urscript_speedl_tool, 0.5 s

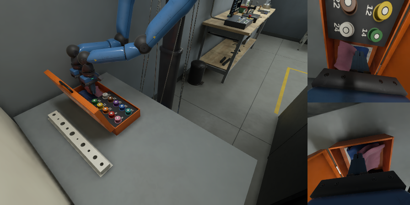R -444 613 801, 0 100 -7, 64 6 77, 2. L -361 612 733, -4 100 -3, -64 -5 -77, 2. Base. Camera 701, 3 69 73, 100 -4 0

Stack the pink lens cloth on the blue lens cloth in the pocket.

speedl(in_tool([0.001, -0.007, 0.008, 0.01, 0.00, 0.00]), a=5) # right
rq_move(255) # right
speedl(in_tool([0.001, 0.005, 0.010, -0.02, 0.00, 0.00]), a=5) # left
rq_move(255) # left
set_base([0.000, 0.000, 0.000])
